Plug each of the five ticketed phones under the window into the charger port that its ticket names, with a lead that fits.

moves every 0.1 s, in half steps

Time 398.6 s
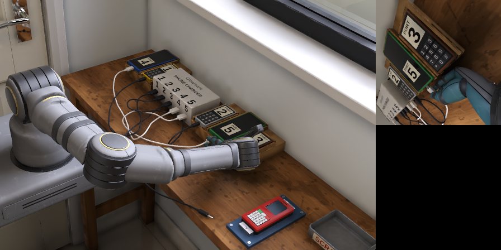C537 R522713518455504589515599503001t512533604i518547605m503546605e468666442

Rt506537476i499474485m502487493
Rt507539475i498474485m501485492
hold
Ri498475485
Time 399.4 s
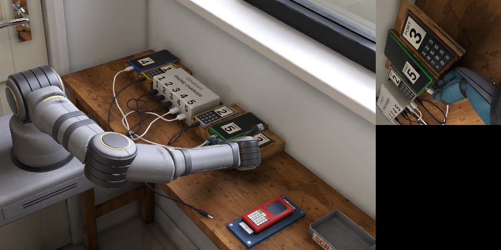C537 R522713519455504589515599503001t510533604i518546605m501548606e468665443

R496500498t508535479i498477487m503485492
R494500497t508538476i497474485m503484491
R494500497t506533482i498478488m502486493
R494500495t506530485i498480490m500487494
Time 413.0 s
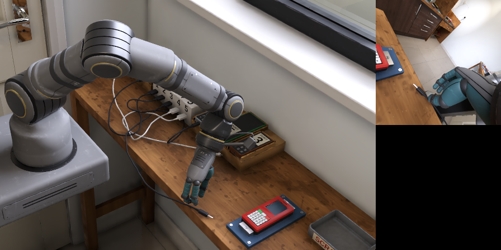C537 R512712467500600500442500418016t513525605i518553605m503554605e467619465

R519522488
R521532488
R515536489
R511532493
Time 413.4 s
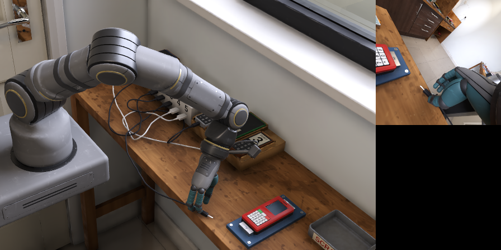C537 R515716465499600500442500418019t513523605i518555605m503555605e470623464

R504524498
R502518500
R500512500
hold
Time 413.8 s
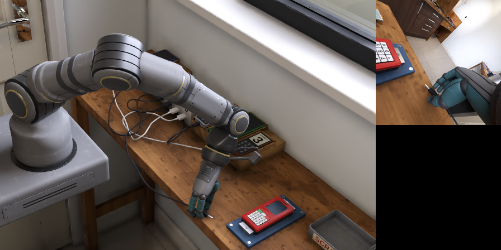C537 R516719464500600500442500418019t513523605i518555605m503555605e471625464

hold
hold
Rt500506500i500495500m500495500
hold
Rt500506500i500495500m500495500
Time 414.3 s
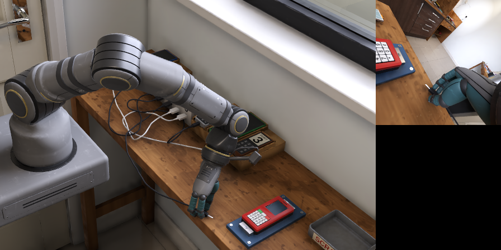C537 R516720464500600500442500418013t513526605i518551605m503551605e471625464

Rt500504499i500498500m500499500
Rt502523491i499487495m500493497
Rt506539477i499475487m501486493
Rt509545465i499469479m501482490
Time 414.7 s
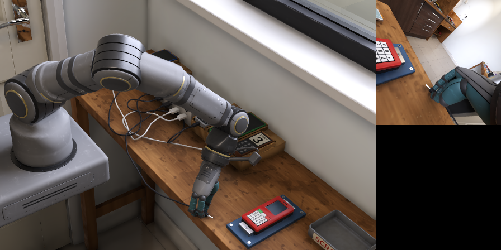C537 R516720464500600500442500418003t513533603i517548605m504548605e471625464

Rt508542466i499469479
Rt508542467m500483490
Rt507540469i499470480
Rt506537474i499473484m500485492
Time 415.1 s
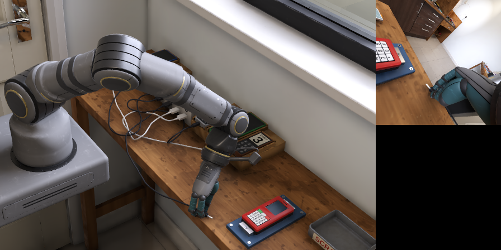C537 R516720464500600500442500418002t514533603i517548605m504548605e471625464

Rt504533479i499476486m500487493
Rt503530483i499478489m499488494
Rt503527485i499480490m498489494
Rt503525487i499482491m501490495
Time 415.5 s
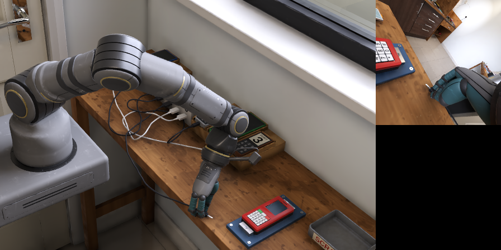C537 R516720464500600500442500418003t513533603i517548605m504548605e471625464

Rt502523489i499483492m500491496
Rt502522490
hold
Ri496486493
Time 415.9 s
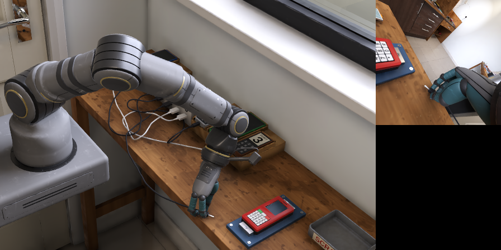C537 R516720464500600500442500418003t513531604i521546604m503549605e471625464

hold
Rt503522490i496488494m501492496
R500490502i498487494
R500478502500498500500t503523489i499485493
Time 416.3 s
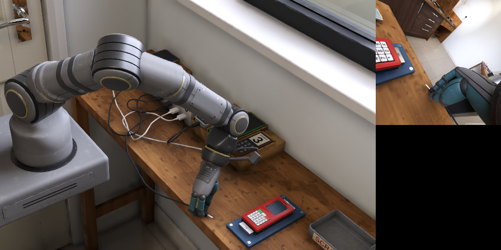C537 R516719464500600500443500418003t513532604i517547604m504548605e471625464

R500458500500494500500t503527486i500482491m500491495
R500444500500488500500t504529484i500481490
R502434504500476500500t504530483i501479489m500490495
R503432510500464500500t504531482
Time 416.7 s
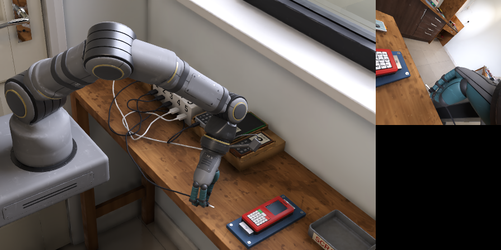C537 R516710465500600500450500414003t513532604i517547604m503548604e468620465

R504432517498456502500t504530483
R505436527498454502500i499480489
R508446541498452502500t503528485i500480490m501491496e468466519
R511458551500452502500
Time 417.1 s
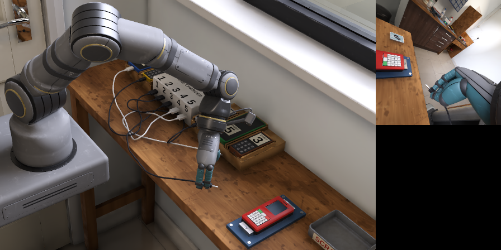C537 R517701469499600499474499403003t513532604i517547605m504548605e461613468

R514472562500450500500t503527486i499482491
R516484566500450500500t503526487
R515494570500450500500m500491496
R515500570500452500500t503525487
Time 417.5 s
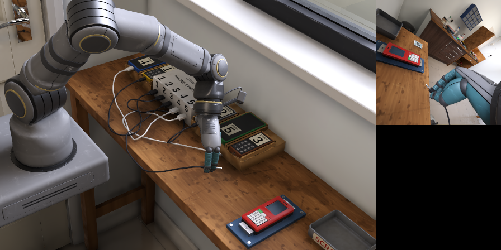C537 R519698480499600499502499400003t513532604i516547605m504548605e459610471

R513508572500452500500i500483492m500492496
R513514570498452500500
R513520570500450500500t502524488
R514526566500450500500
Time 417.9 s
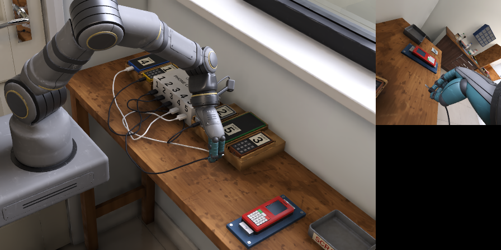C537 R521700491500600498529498404003t513532604i519547605m504549605e461610474

R516534560500452500500t502523489i497485493
R517542552500456500500e530522503
R520548540500466500500t503523489e536530500
R523548530500476500500t503525488i503482491
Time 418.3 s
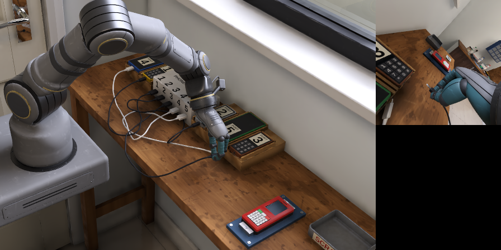C537 R524707499500600498550498414003t513532604i514548604m504547604e465613475

R524538524t503526487i503481491
R522524518
R515512512i500482491
Rt503525488
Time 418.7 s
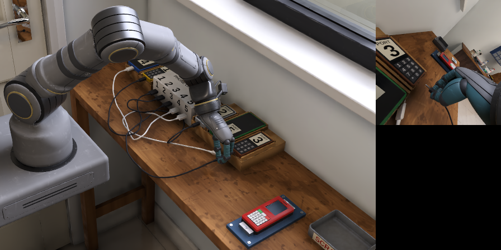C537 R527711502500600498554498416003t513532604i517547605m504548605e470618476

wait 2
R500500500
hold
R502500500500498500500
R506500503500492498500
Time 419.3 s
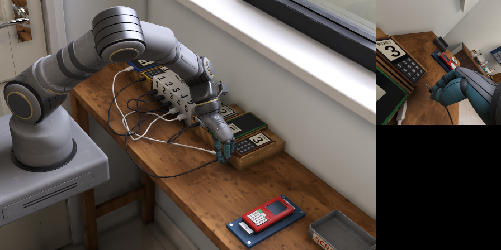C537 R528711502500600498554498416003t513532604i517547605m504548605e470618476

R510498505502484498500
R511498507502478496500
R513498507502480498500
R513500507502486498500
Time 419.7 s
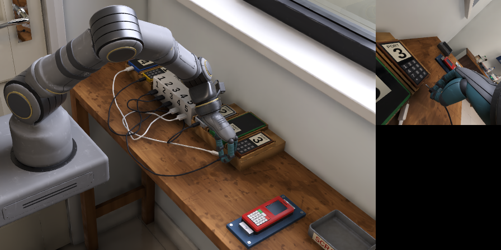C537 R529711503502600499563498422003t513532604i517547605m504548605e469617476

R511500507
R509500507
R507500507
R508500505
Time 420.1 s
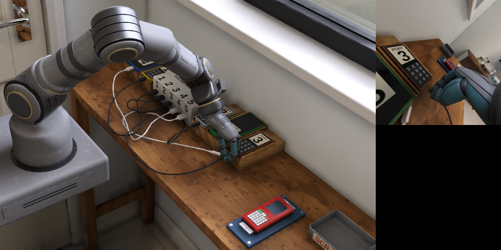C537 R531711504502600500564498423003t513532604i517547605m504548605e470618476

R506500505
hold
hold
hold
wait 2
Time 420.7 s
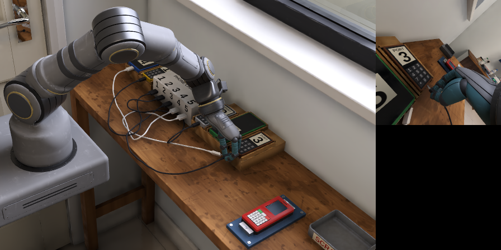C537 R531711505502600500564498423003t513532604i516548605m504548605e470618476

hold
R504498502t504529484i500479489m500490495
R508498505t504531482i500478488
R509500507m500489494
R509500507500502500500
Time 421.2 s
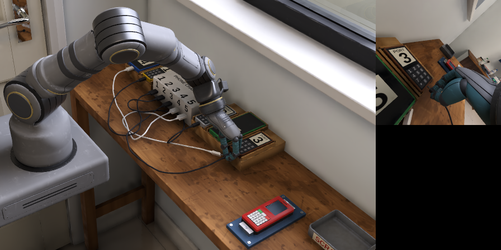C537 R532711505502600500564498423003t512532603i517547605m504548605e471618476

R509500509500510500500
R509500509498520498500
R511500511498526498500
R511500511498526498500
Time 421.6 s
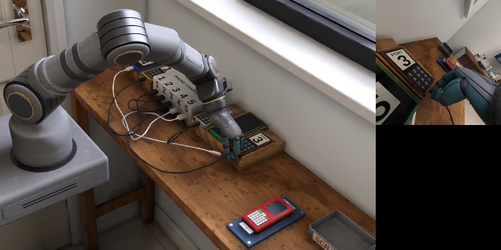C537 R533711506502600499559498419003t511532603i517547604m505548605e473620478

R511500511498522498500
R509500511498520498500t507530483
R509500509
R509500509
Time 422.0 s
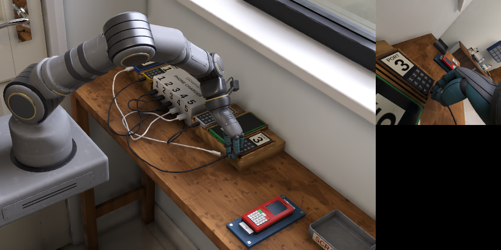C537 R534711507503600497547496412003t510533603i517547604m505549605e475622481

hold
hold
Rt509530483m499487493
hold
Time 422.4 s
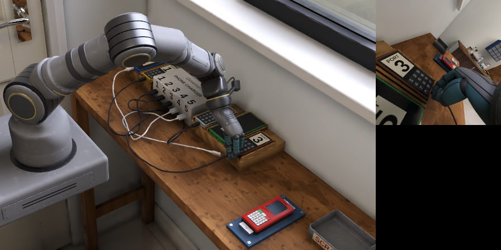C537 R534711507503600497546496411003t510533603i517547604m503549605e476623481

hold
R504500504500500500500t505516493i500489495m502493497
R502500502t501500500i500501500m502499500
R498500500t501499500m502501500
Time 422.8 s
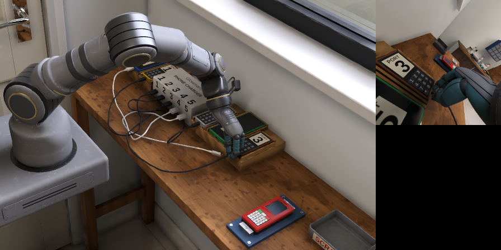C537 R535711507503600497546496411005t509531603i517548605m503550605e476623481

R496500498t501499500i500501500m501501500
Rt501499500i500502500m501502500
R496500496t501498500i500502500m500502500
R494498495500498500500t500497500i500503500m500503500
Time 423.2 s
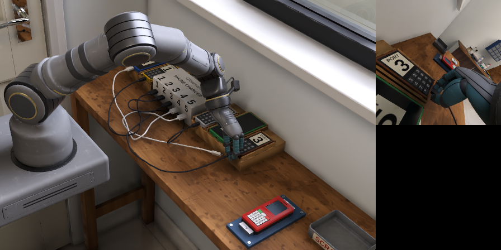C537 R534711507503600497546496411010t510529603i517551605m503553605e475622481

R493498493502492502500i500502500m500501500
R491496493502484502500t501497500e486488481
R487496491504480504500t502497501
R485494488504480504500i500501501
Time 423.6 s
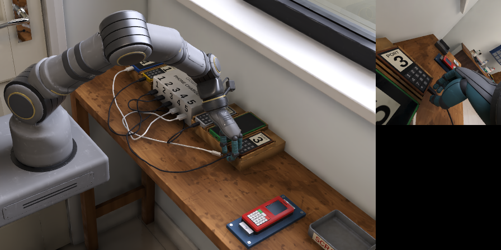C537 R532711505502600498553498415014t511526604i517552605m504553605e473621479

R485494488504484504500t502499501
R489496491
Rt501500500
hold
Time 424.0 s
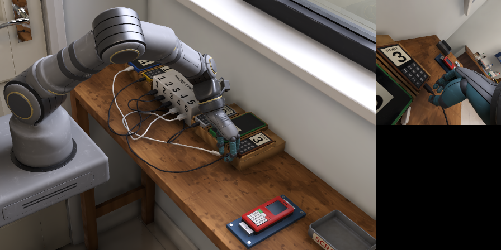C537 R530710504500600500558500419015t512525604i517553606m504553605e471618476

hold
hold
R498488500i501500500
R496476500
R490468503500506500500
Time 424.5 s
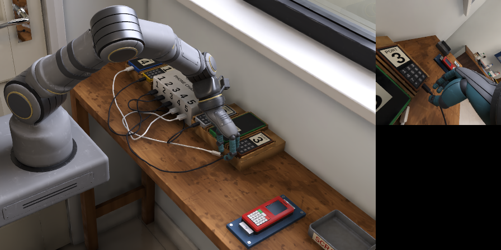C537 R530708504500600500558500418015t512525604i518553606m504553605e470617476

R483468508502514498500
R478478516504526498500
R474486522504536496500t500502500i500498500m500498500
R471494525504544496500t501504499i499496499m500498499
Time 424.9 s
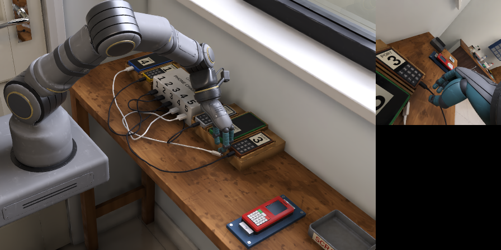C537 R526705507502600502545501411014t513526604i518552606m504553605e468615478

R471498529504548496500t500502500i500498500m500498500
R471500529507548495500t500504499i500496499m500498499
R473504531507548495500t501509498i500494498m500497499
R477508532505548494500t500499500i500501500m500500501e522520520
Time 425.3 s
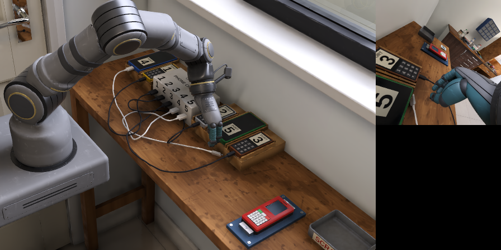C537 R522705512506600504520503402003t513532603i518547604m504550604e470616481

R481512534505548494500t500497501m500501501e526526521
R485518533503548494500
R489524529503548494500
R494530523503542494500
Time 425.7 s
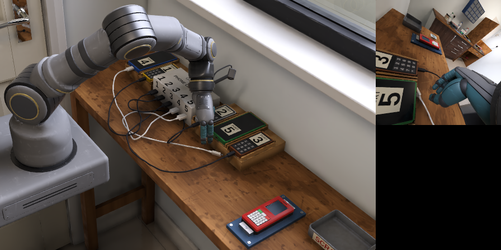C537 R519708517510599504493505400010t513528604i518551605m504551606e475621485

R498536516502532496500
R501540510502520496500
R501540506
R502538504
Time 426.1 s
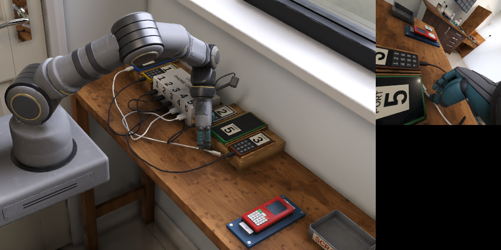C537 R519714519512599504481506402010t513528604i518551605m504551606e478625488

R502536500
R502528500
R502522500
R502514500
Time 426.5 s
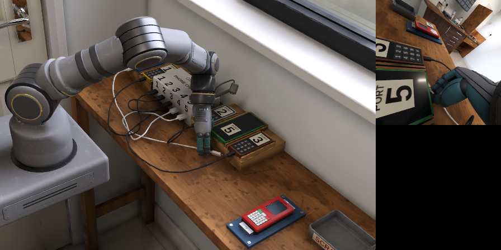C537 R520719519513599504481506402010t513528604i518551605m504551606e480628489

hold
R500502500
Rt500502500i500497500m500497500
Rt500505500i500495500m500495500
Ri500495500
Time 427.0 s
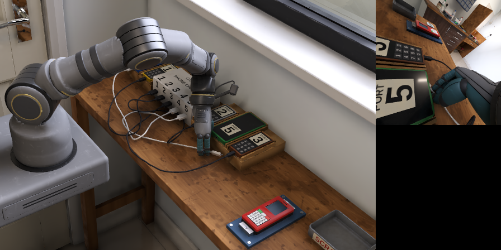C537 R520719519513599504481506402006t513530604i518549605m504548605e480629489

Rt500504500i500494500m500495500
Rt500504500i500496500m500495500
Rt500505500i500500499m500495500
Rt500507500m500495500
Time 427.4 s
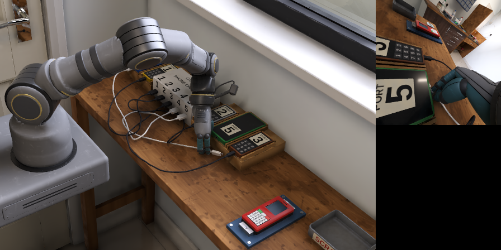C537 R520719519513599504481506402001t513531605i518546606m504544605e480629489

Rt500503499m500494499
Rt501509496i499492498m500497498
Rt501511495i499490498m500496497
Rt501511496
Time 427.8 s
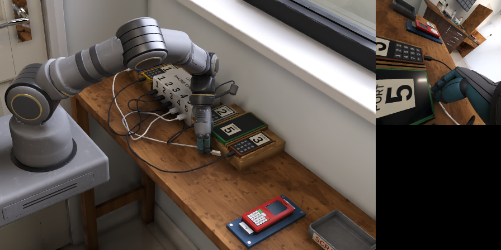C537 R520719519513599504481506402000t512531605i518545605m503542606e480629489

hold
Rm501497499
hold
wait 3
R500500498
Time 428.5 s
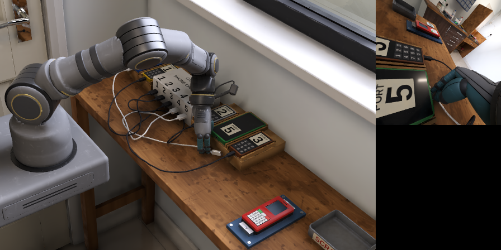C537 R520719519513599504481506402000t512531605i518543606m504542605e480629489

R498498498
R494494495
R493492493
R493490491
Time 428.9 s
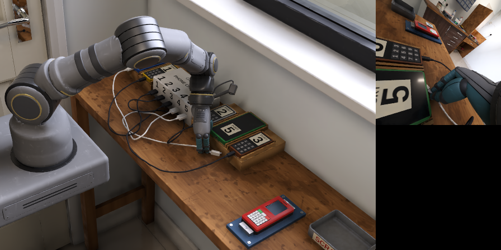C537 R519719518513599504481506402000t512531605i518543605m504542605e480628488

R495490491
hold
hold
hold
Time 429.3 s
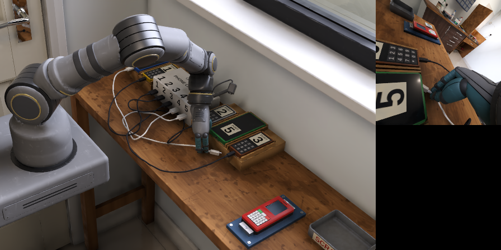C537 R518718517513599504481506402000t512531605i518543605m504542606e479626487

hold
R496492496498506500500
R493484489496510498500
R488474483494518495500
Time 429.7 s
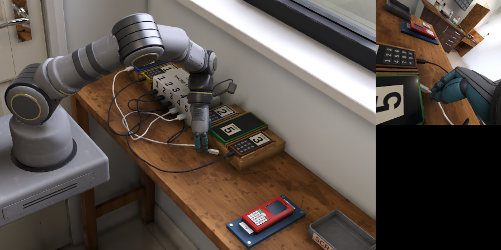C537 R518716516513599502478505403000t512531605i518543605m504542606e478626487

R482468476495524493500
R480468474493532493500
R479470470492534495500
R479474470490536497500
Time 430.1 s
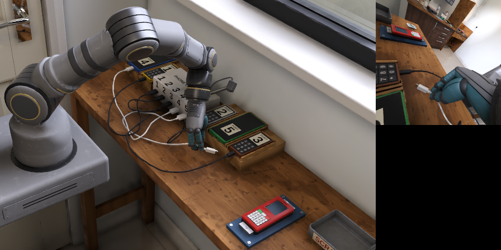C537 R514711512517599496462503407000t512531605i518542605m504542606e476622486

R481478468490538497500
R481480468490538499500e497496488
R479484468492538499500
R477488468492538501500
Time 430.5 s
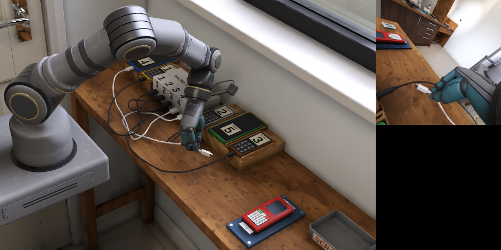C537 R511708506516598487443499418000t512531605i518542605m504542606e475621485

R473494465494538503500
R469498465494538503500
R466502462493540505500
R462504462493540505500
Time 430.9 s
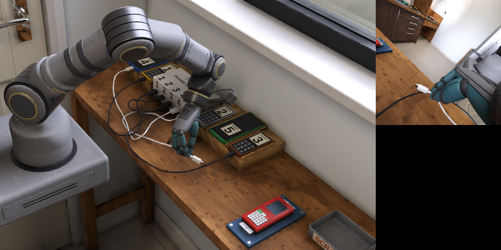C537 R507708501512598482429495430000t512531605i518542605m504542606e474620482

R458506460495538506500
R456506459495538506500
R454508461495536508500
R453510465497538508500
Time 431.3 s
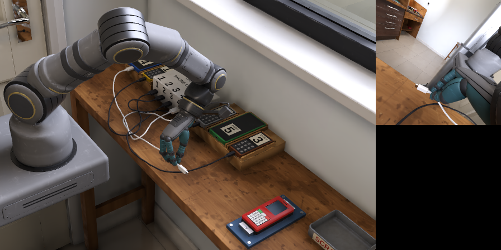C537 R498709494503597477414490449000t512531605i518542605m504542606e472619479

R449512467497538506500
R445516466497540506500
R441518468497540506500
R444520472497536506500
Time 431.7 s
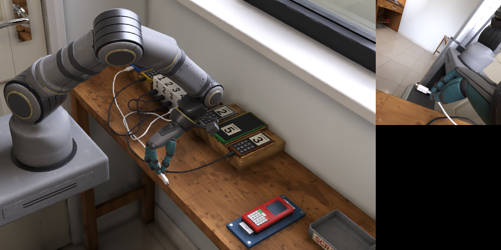C537 R489712488495597476406487469000t512531605i518542605m504542606e470618475

R454520477497530506500
R471522485500520504500e500510478
R488522495500508502500
R514520503500496500500
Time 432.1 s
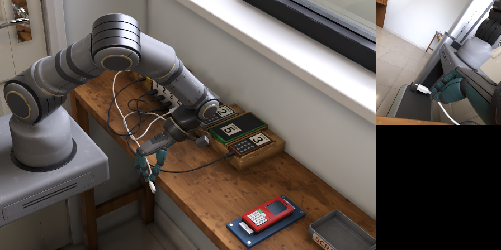C537 R484715486490597476403485480000t512531605i518542605m504542606e470619471

R531518511500484498500
R541516514500480498500
R539512514500480498500
R527506511500486498500
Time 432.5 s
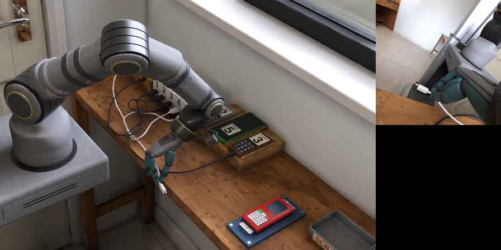C537 R490718488493597475406486470000t512531605i518542605m504542606e474623473

R516502506
hold
hold
hold
Rt501511497i500495498
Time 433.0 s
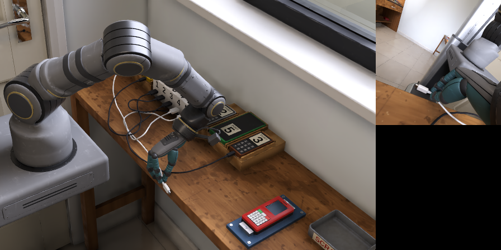C537 R491718488495597475406487468000t512531605i518542605m504542606e474623474

R500500500t501507498i500499499m500501499
Rt501500499i500506500m500507500
Rt500494499i500510500m500510499
Rt500493500i500510500m500510500
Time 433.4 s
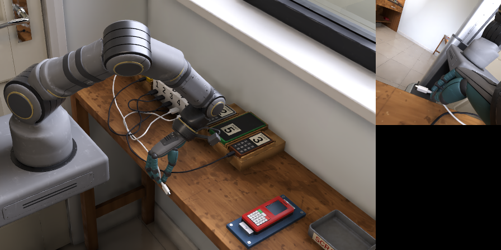C537 R491718488495597475406487468003t513531604i518547605m504548605e474623474

Rt500494500m500506500
Ri500502500
hold
hold
